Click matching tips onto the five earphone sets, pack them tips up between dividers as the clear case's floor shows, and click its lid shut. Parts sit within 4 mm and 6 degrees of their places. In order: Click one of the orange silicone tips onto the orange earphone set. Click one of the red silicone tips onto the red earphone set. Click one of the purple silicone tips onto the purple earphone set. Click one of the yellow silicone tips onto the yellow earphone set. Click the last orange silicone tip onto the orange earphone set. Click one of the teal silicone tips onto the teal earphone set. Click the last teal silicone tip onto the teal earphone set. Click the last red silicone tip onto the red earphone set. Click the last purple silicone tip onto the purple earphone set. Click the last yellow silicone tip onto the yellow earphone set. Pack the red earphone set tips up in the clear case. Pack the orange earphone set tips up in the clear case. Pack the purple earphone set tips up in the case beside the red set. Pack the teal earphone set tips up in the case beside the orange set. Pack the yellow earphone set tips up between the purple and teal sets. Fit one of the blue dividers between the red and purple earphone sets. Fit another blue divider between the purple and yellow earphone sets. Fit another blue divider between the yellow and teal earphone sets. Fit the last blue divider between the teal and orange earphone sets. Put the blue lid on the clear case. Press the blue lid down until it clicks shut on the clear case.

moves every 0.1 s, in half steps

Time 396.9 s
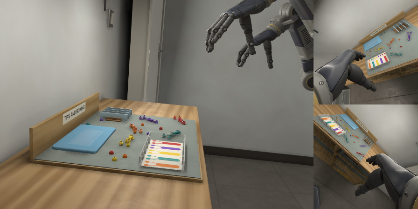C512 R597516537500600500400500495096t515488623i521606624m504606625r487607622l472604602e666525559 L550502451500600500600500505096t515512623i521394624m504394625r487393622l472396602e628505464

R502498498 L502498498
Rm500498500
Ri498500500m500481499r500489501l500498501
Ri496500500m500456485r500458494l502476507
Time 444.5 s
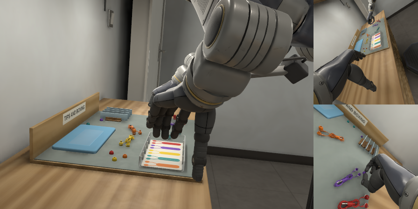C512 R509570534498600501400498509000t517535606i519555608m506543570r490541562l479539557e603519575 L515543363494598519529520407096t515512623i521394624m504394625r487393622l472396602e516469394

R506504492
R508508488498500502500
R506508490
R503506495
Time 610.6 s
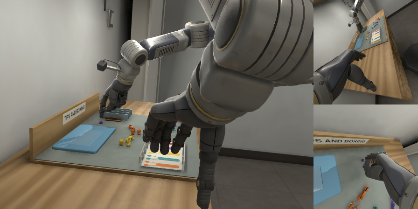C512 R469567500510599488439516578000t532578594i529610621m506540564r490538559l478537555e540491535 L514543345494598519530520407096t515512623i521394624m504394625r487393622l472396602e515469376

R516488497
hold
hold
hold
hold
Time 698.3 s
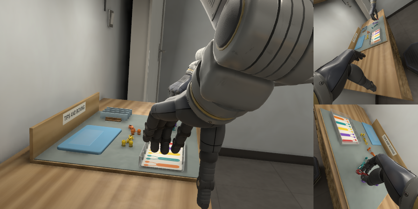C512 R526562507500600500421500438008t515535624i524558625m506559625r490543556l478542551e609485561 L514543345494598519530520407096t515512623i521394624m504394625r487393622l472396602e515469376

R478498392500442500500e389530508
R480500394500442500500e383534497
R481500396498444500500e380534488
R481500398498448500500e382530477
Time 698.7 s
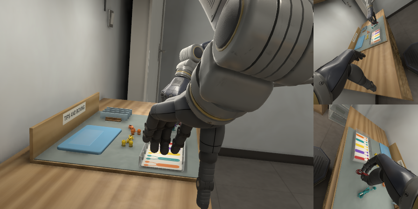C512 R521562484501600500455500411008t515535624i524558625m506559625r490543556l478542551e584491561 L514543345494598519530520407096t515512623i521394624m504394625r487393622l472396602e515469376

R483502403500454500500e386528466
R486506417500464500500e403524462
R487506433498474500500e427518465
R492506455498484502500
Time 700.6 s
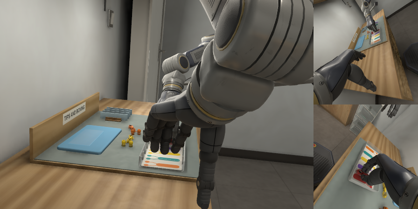C512 R518571461500600499486499401008t515535624i524558625m506559625r490543556l478542551e559501550 L514543345494598519530520407096t515512623i521394624m504394625r487393622l472396602e515469376

Re497506497
hold
hold
hold
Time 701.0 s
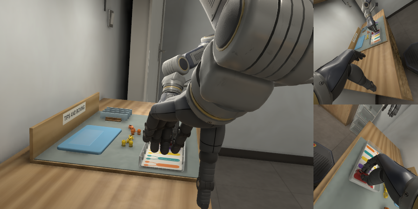C512 R517572461500600499486499401008t515535624i524558625m506559625r490543556l478542551e559501550 L514543345494598519530520407096t515512623i521394624m504394625r487393622l472396602e515469376

hold
Rt501510496i499494498m499496498
Rt500504499i500498499m500498499
Rt500499500i500501500m500501500
Rt500498500i500502500m500502500
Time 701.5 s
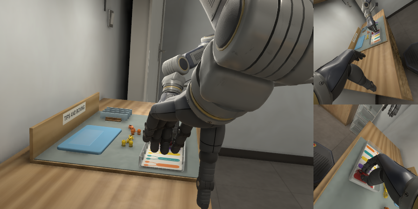C512 R517572461500600500486500401010t515534624i524559625m506560625r490543556l478542551e559501550 L514543345494598519530520407096t515512623i521394624m504394625r487393622l472396602e515469376

Rt500498500i500503500m500503500
hold
Rt500499500i500502500m500501500
R502500502t500499500m500499500r500499504l500500503
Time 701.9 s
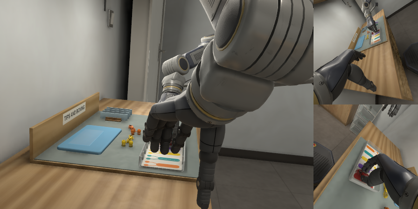C512 R517572461500600500486500401015t515532624i524562625m506563625r490543556l478542551e559501550 L514543345494598519530520407096t515512623i521394624m504394625r487393622l472396602e515469376

Rm500499500l500499504
R502500502r500497504l501498506
R502498502502500500500r500499505l501499503
R502498500512500497500r500499505
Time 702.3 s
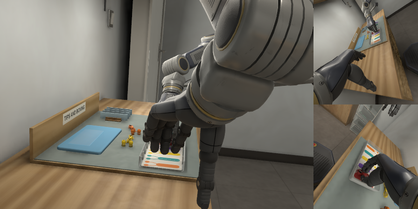C512 R517572462500600501486501401015t515532624i524562625m506562625r490540562l479540557e559501550 L514543345494598519530520407096t515512623i521394624m504394625r487393622l472396602e515469376

R501496496522498497500r500501503l500500502
R500494492530498497500m500501500r500500502
R500494492536498496500r500500502
R500494492538496496500e435442437
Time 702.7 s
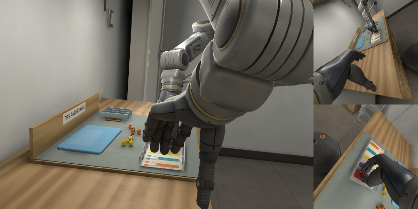C512 R517571461503597525488525404016t515532624i524562625m506563625r490540566l478540558e547490542 L514544345494598519530520407096t515512623i521394624m504394625r487393622l472396602e515469376

R500496492536496496500l500499501e439450430
R500496492532490497500
R498498492529482500500
R496500493525476501500
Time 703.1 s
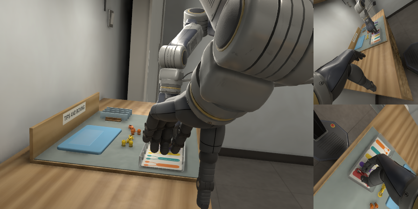C512 R516570460500588548498548412016t515532624i524562625m506563625r490540566l478539559e536482528 L514544345494598519530520407096t515512623i521394624m504394625r487393622l472396602e515469376

R496500493523476501500l501500500
R498500498518480500500
R499498504514484499500
R501498512508490500500
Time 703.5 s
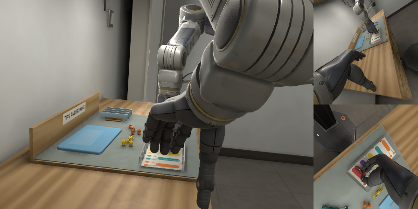C512 R515570460493581558510559420016t515532624i524562625m506563625r490540566l479539559e531481519 L514544345494598519530520407096t515512623i521394624m504394625r487393622l472396602e515469376

R504500518e502494502
R504500520e506494509
R503496516
R502486508494500499500
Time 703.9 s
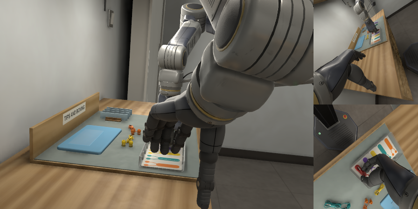C512 R515569464492581558511558420016t515532624i524562625m506563625r490540566l479539559e532479521 L514544345494598519530520407096t515512623i521394624m504394625r487393622l472396602e515469376

R502474500489500498500
R502470498
R502470500
R502480500
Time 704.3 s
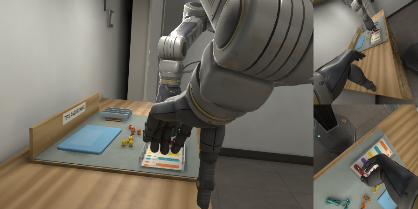C512 R515563463493584554511555417016t515532624i524562625m506563625r490540566l479539559e535478524 L514544345494598519530520407096t515512623i521394624m504394625r487393622l472396602e515469376

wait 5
R502500502
hold
hold
R491496514495494497500t500495500i500504500m500504500
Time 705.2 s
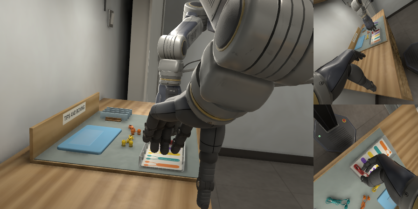C512 R515563463493583555511555417016t515532624i524562625m506563625r490540566l479539559e535477525 L514544345494598519530520407096t515512623i521394624m504394625r487393622l472396602e515469376

R478492530492484492500t500492500i500508500m500508500e513510524
R465492547490470484500
R457494555487458480500
R462498549483452479500t500498500
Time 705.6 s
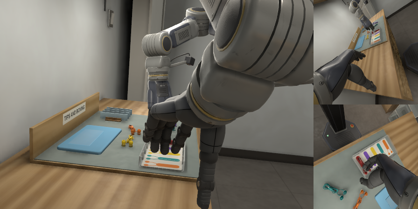C512 R508562472492588546534546418031t515524624i524570625m506570625r490540566l479539559e538482531 L514543345494598519530520407096t515512623i521394624m504394625r487393622l472396602e515469376

R472498539483448479500e499532504
R476498532484446483500
R478498530484446485500
R480500529485444487500
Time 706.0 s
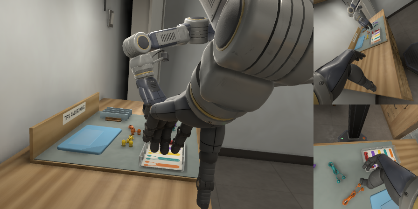C512 R502562479490595531569529434032t515523624i524570625m506571625r490540566l479539559e537489531 L514543345494598519530520407096t515512623i521394624m504394625r487393622l472396602e515469376

R480500529485444489500e485516481
R478500530486444491500e487506480
R476500532486444493500e487504480
R473506537487444497500
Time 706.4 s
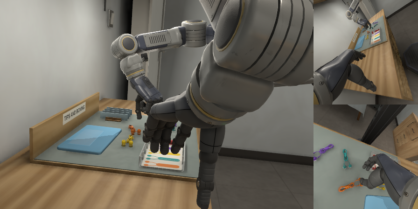C512 R496562485488598514593517467032t515523624i524570625m506571625r490540566l479539559e535492527 L514543345494598519530520407096t515512623i521394624m504394625r487393622l472396602e515469376

R470514541489448498500
R467522544492456500500
R464526543492464502500
R472522533494474501500
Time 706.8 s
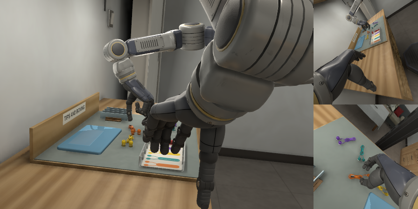C512 R488567494486599502599514498032t515523624i524570625m506571625r490540566l479539559e533495524 L514544345494598519530520407096t515512623i521394624m504394625r487393622l472396602e515469376

R484514522496484501500
R494506512498492500500
hold
hold
hold
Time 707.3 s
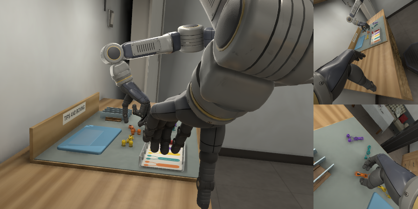C512 R486569496486599499599514506032t515523624i524570625m506571625r490540566l479539559e532496523 L514543345494598519530520407096t515512623i521394624m504394625r487393622l472396602e515469376

hold
hold
R502506498500500502500t500505500i500495500m500496500
R499514496
R502518498t500505500i500495500m500496500e493504489
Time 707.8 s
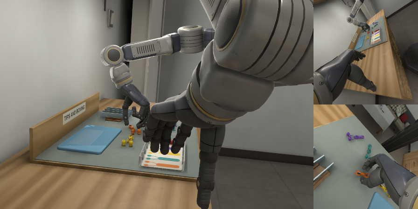C512 R486571496485599499599515506024t515527624i524566625m506567625r490540566l479539559e532497523 L514544345494598519530520407096t515512623i521394624m504394625r487393622l472396602e515469376

R502516500t500504500i500495500m500495500
R502510500t500504500i500495500
Rt500504500i500495500m500495500
Rt500504500i500495500m500495500
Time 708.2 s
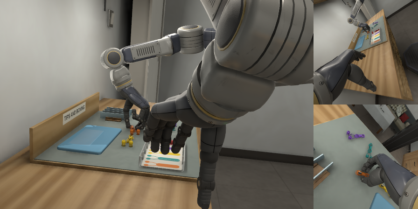C512 R486573496485599499599515506015t515532624i524560626m506562625r490540566l479539559e532497522 L514543345494598519530520407096t515512623i521394624m504394625r487393622l472396602e515469376

Rt500504500i500495500m500495500
Rt500505500i500495500m500495500
Rt500502499i500499499m500499499
R500504502t501508497i499497498m500498498r500500498l500500499
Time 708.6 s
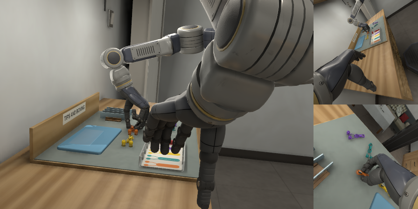C512 R486573496485599499599515506011t515533625i524558625m506559625r490540566l479539559e532497522 L514544345494598519530520407096t515512623i521394624m504394625r487393622l472396602e515469376

Rt501514495i498495497m499495497r500500497l500500497
Rt501515495i498494498
Rm499494498r500500497l501500497
R502496500t502513496m500494498r500500497l501501498
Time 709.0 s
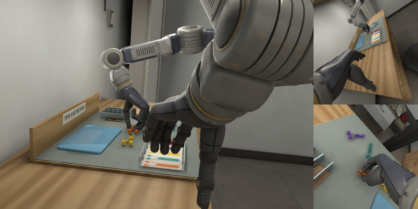C512 R486573496485599499599515506009t514535624i523558625m506559625r490540563l479539556e532497522 L514544345494598519530520407096t515512623i521394624m504394625r487393622l472396602e515469376

R502490500l501501498
R500482502i499493498r500500497l500500498
R502478502
R504484501t501512496r500500497l500500498
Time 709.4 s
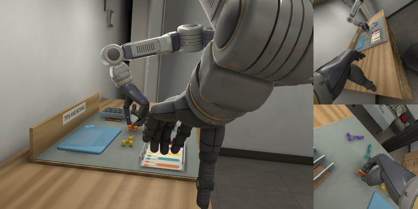C512 R486569496485599499599515506009t515535624i523558625m506559625r491540560l479539554e532496523 L514543345494598519530520407096t515512623i521394624m504394625r487393622l472396602e515469376

hold
hold
Rr499501498l500501499
R502498498
R509490484500508498500
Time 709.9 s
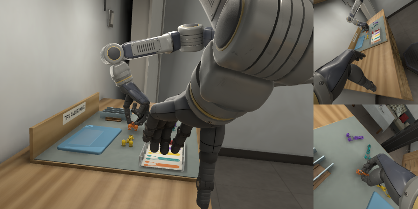C512 R486569496485599499599515506009t515535624i523558625m506559625r490541557l479541552e532495523 L514543345494598519530520407096t515512623i521394624m504394625r487393622l472396602e515469376

R517478465498518498500
R526468443496532499500r500502499l500501499
R533466427495544497500e504496507
R534478425495552495500e506500509
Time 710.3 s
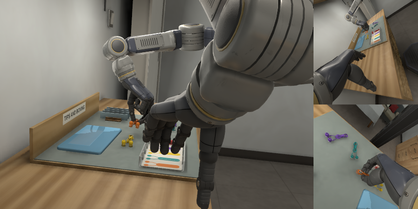C512 R491563484486599500598513483009t515535624i523558625m506559625r490542556l478542551e533495524 L514544345494598519530520407096t515512623i521394624m504394625r487393622l472396602e515469376

R532490431492558493500e507506513
R528496434492560493500
R529500436495560495500
R529500438495560495500
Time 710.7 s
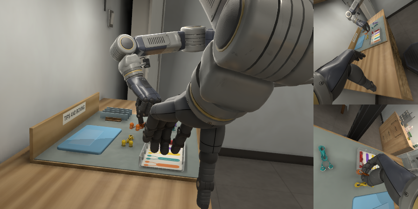C512 R497562469491600501581508442009t515535624i523558625m506559625r490542556l478542551e535497528 L514544345494598519530520407096t515512623i521394624m504394625r487393622l472396602e515469376

R529498438495560495500e515508521
R529498436495560497500e515498521
R527498437497560497500
R527498439497560495500
